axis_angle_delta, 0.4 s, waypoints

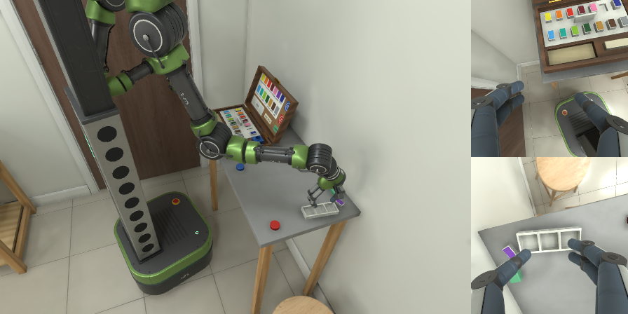R 446 -635 869, 0 1 -100, -92 39 1, 57, tips 0 -37 145, 12 36 146, -12 37 146. L 333 152 912, 48 -13 -87, -47 -88 -12, 78, tips 0 48 145, 12 -47 147, -12 -47 146. Base. Camera -208 -986 1700, 43 59 -68, 82 -57 2

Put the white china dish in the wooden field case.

right position: 0.1 0.2 -4.2; rotation: -0.96 -0.21 0.19 0.5; gripper: 5.7; thumb: 0.0 0.0 0.0; index: 0.0 0.0 0.0; middle: 0.0 0.0 0.0
left position: 0.0 0.0 0.1; gripper: 7.9; thumb: 0.0 0.0 0.0; index: 0.0 0.0 0.0; middle: 0.0 0.0 0.0
base: 0.0 0.0 0.0
